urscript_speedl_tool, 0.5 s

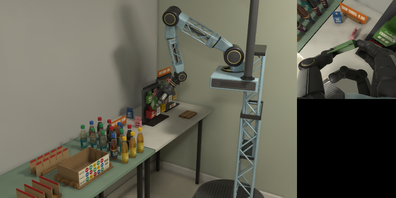R 68 883 2571, -63 78 -7, -1 9 100, 60, tips 0 -39 175, 30 33 178, 0 45 178, -30 -26 119. Base. Camera 1901, 0 31 95, 100 0 0

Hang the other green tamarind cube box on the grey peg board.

speedl(in_tool([0.003, 0.040, -0.024, -0.07, -0.03, 0.68]), a=5)
rq_move(181)
set_thumb([0.000, 0.009, -0.001])
set_index([0.000, -0.006, -0.003])
set_middle([0.000, 0.000, 0.000])
set_ring([0.000, 0.000, 0.000])
set_base([0.000, 0.000, 0.000])
